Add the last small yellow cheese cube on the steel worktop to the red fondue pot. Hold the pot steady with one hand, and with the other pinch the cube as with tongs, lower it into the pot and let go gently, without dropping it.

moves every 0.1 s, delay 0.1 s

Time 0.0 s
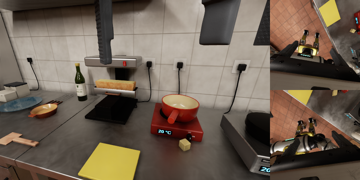C521 R528500285500600499586500551110e589479267 L477505283500600500586500551110e426484244

hold
R502504503500502500500 L502503503501500498500
R504509508499505501495e507508512 L506508507503500496495e496498495
R507516513499509501500e512512517 L510514513506499494500e493499494
R510522518499513501497 L513518518508499491496e489505500
R511526521498515502500 L515521521509499489500
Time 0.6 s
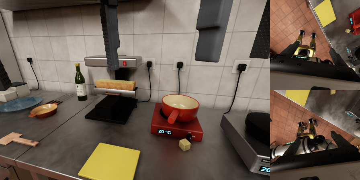C521 R531506290499600498592502540102e593484272 L481511289509599508585488551101e423485244

R512529523498516502497 L516523522510499488496
R514530525498517502500 L518524523511499487500
R514530525498517502496 L518524524511499487496
R513530525499517501500 L518524524510499487500
R513530525499518501497 L518523524510499487497
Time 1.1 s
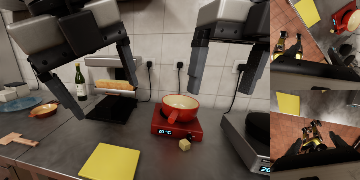C521 R537521302494600495599506512095e601493277 L489523300529592526579461548093e417491247

R513530524498518502500e513521507 L517523524511499487500
R513530524498517502496e512521506 L517523523511499487496
R513530524499517502500 L517523523511499487500
R513530525499517501497 L517523524511499487496e495515507
R513530525498517501500 L517522524511499488500e497514508
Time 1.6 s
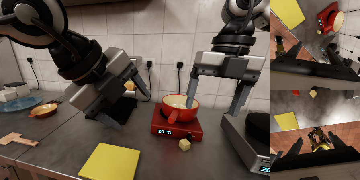C521 R545538316489599494597510478085e608506282 L499536313550575543565435539082e411501252

R513530525498517502496 L516522523511499488496e499516510
R513530525499517502500 L516522523511499487500e501516511
R514529525499517501497 L516522523511499487496e503517512
R514529525498517501500 L516522523510499487500e504525516
R513530525498517502497 L516522522510499487496e502545520
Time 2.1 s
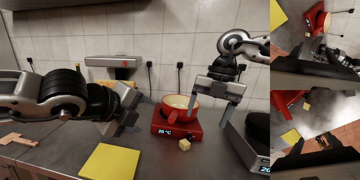C521 R552555330484599495584511447078e612515284 L508548326564551557546415524074e411510257

R513530526499517502500 L516522522511499487500e501563520
R513530525499518501495 L516521523511498487496e505576517
R511533525499517501500 L518522525511498488500e513579512
R508537526499516501500 L520525527510499489500e524579507
R504538523499512501500 L522524527508499492500e532568503
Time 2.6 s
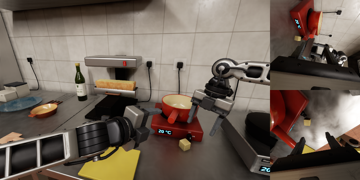C521 R558573344480598497562511422070e612518286 L518560339572523566524403507066e414543267

R498536518499508501500 L521521524505499495500e534550501
R495530512500505501500 L517516519503499497500e529532500
R494522508 L512512514502499498500e522518501
R495512504 L508506508e513509500
L503502503e506504500
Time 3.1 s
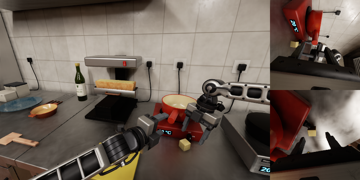C521 R557589351478598498553510416070e610526293 L527570349573512568516401501066e430567268

Le501501500
hold
R500500500500500500497 L500500501500500500492
R499504501500500500497 L505501505
R498510501 L513503511500500500485
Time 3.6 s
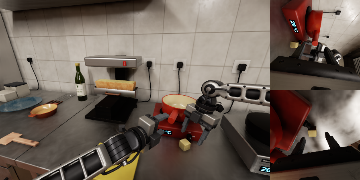C521 R557590352478598499553511416067e610527294 L528570350573512568516401500058e431568268

R496518502 L520504516
R494524502 L522504518500500501497
R495524501 L517503515
R496520501 L510502510500500500477
R497514500 L504501504
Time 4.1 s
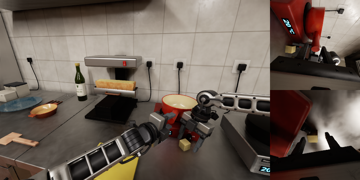C521 R554601352478598499553510416067e609533297 L538571358573512567516401500027e445562273

R498509500 L501502502
R499504500
L501503501500500500494
hold
R500500501500501500463
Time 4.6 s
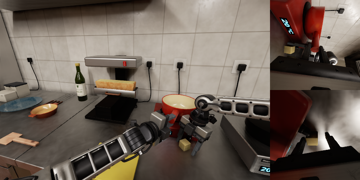C521 R554604352478598499553510416067e609534298 L538571359573513567516401501027e445562273

hold
hold
hold
hold
hold
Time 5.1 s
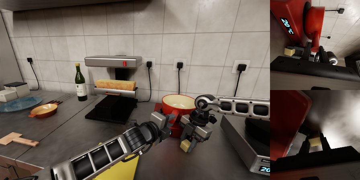C521 R553604352478598499552511415033e609534298 L538571359573513567516401501027e445562273

R503491500
R505480500
R506468501500501500500
R507460501499502500500
R507453501499504500500
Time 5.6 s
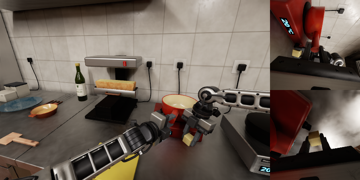C521 R555593352478598499551511415033e610530296 L538571359573513568516401501027e445562273

R507450501498506500500
R506450501498507500500
R505453502498507499500
R503467505499505499500e496518513
R504484508499505500500e496514511
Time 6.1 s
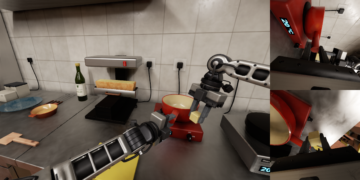C521 R559566353479598499541508409033e610527295 L538571359573513568516401501027e445562273

R503491509499505500500e496486502
R500491510499504500500e493464498
R498490511500503500500e491467500
R500490511500504500500
R501491513499505500500
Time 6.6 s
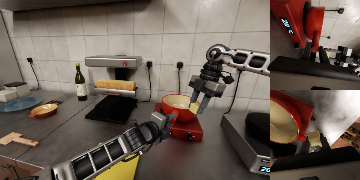C521 R559560358479598499534506406033e607519297 L538571359573513568516401501027e445562273

R500494525498508500500e479471511
R499498539498510500500e467465519
R498500547499512499500
R498502551499514499500
R498505548498513500500
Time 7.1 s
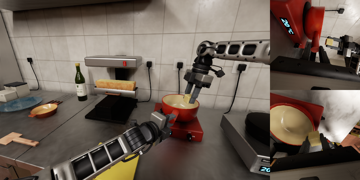C521 R558558379481598499514502401033e588505310 L538571359573513568517401501027e445562273

R498508543499511500500
R499509533500508499500
R500508523500506500500
R501505514500504500500
hold
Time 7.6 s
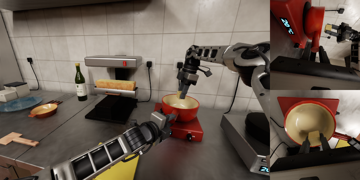C521 R557562394481598500500500400033e572510322 L538571359573513568517401501027e445562273

hold
hold
hold
hold
hold
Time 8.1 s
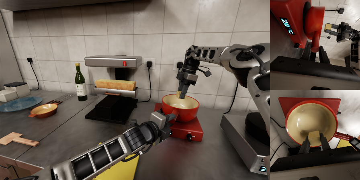C521 R557562395481598501499500400033e571511323 L538571359573513568517401501027e445562273

R501501501
hold
hold
R501511500
R501524501
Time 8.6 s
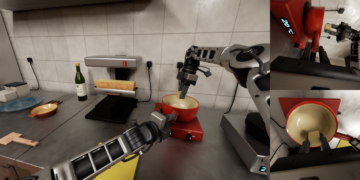C521 R558564395481598501499500400033e571512323 L538571359573513568517401501027e445562273

R501534501
R500538501
R500535500
R500528500
R500519501
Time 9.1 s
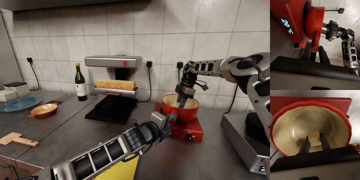C521 R558580395481598500499500400033e574516324 L538571359573513568517401501027e445562273

R501513501
R501508501
R500505500
hold
hold
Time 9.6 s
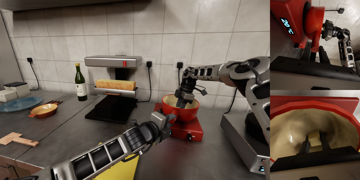C521 R558586395481598501499501400033e574518324 L538571359573513568517401501027e445562273

hold
R500501501499500500523
hold
hold
hold
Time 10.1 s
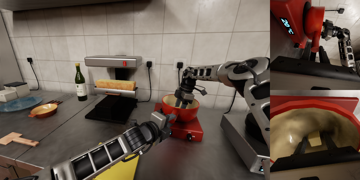C521 R558586395481598500499500400056e574519325 L538571359573513568517401501027e445562273

R501497500 L500502501500500500539
R502490500
R503480500
R504469500
R504462499 L497500497
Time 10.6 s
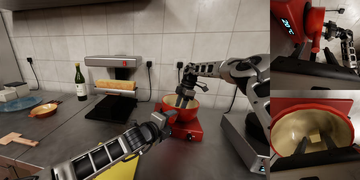C521 R559579395481598500499500400056e574517324 L538572359573513568517401501066e445562273

R505456498 L493499494
R503455491 L486498488
R501458480 L480497482
R499465472 L475494477
R497472469 L472491473
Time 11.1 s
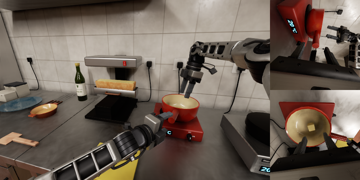C521 R560556389481598500499500400056e576507319 L531571352573513568517401501066e437566270

R497480472 L471490473e467514483
R498486479 L473489475
R499492487 L479490480
R499496495 L485492486
L491495491
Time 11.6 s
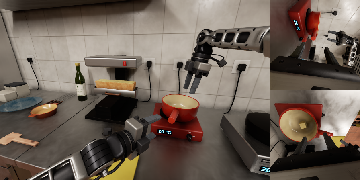C521 R559547378481598500499500400056e586500308 L517565339573513568517401501066e419572261

L496498497
hold
hold
hold
hold
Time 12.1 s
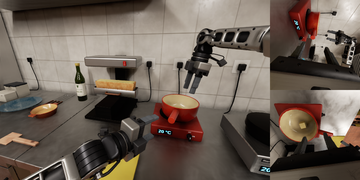C521 R559547378481598500499500400056e585500308 L516564338573513568517401501066e417572261

hold
R499500500
hold
hold
hold
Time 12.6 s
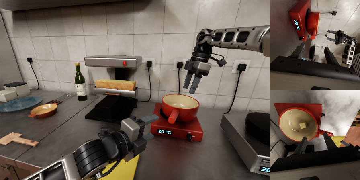C521 R559547378481598500500500400056e585500308 L516564338573513568517401501066e417572261

hold
hold
hold
hold
hold
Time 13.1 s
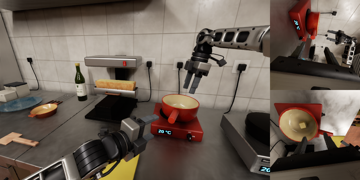C521 R559547378481598500500500400056e585500308 L516564338573513568517401501066e417571261

hold
hold
hold
hold
hold
